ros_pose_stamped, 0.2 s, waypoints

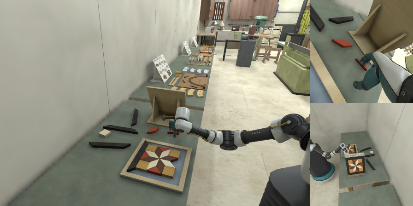R 476 -592 64, 0 -4 -100, -7 -100 4, 62, tips 15 8 124, 24 85 126, 6 85 126, -10 40 66, -21 39 60. Base. Camera 812 349 745, -20 -88 -43, -98 21 1
pose: {position: {x: 0.4765, y: -0.5924, z: 0.0635}, orientation: {x: 0.999, y: -0.033, z: -0.001, w: 0.020}}
gripper: {position: 0.0619}
thumb: {thumb_x: 0.0148, thumb_y: 0.0081, thumb_z: 0.1244}
index: {index_x: 0.0239, index_y: 0.0850, index_z: 0.1255}
middle: {middle_x: 0.0065, middle_y: 0.0850, middle_z: 0.1256}
ring: {ring_x: -0.0098, ring_y: 0.0398, ring_z: 0.0660}
little: {little_x: -0.0211, little_y: 0.0389, little_z: 0.0596}
base: {forward: 0.0000, left: 0.0000, turn_left: 0.000}

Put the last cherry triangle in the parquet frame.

pose: {position: {x: 0.4590, y: -0.6362, z: 0.0583}, orientation: {x: 0.993, y: -0.120, z: -0.002, w: 0.010}}
gripper: {position: 0.0623}
index: {index_x: 0.0239, index_y: 0.0852, index_z: 0.1255}
middle: {middle_x: 0.0064, middle_y: 0.0852, middle_z: 0.1256}
ring: {ring_x: -0.0099, ring_y: 0.0399, ring_z: 0.0661}
little: {little_x: -0.0208, little_y: 0.0389, little_z: 0.0596}
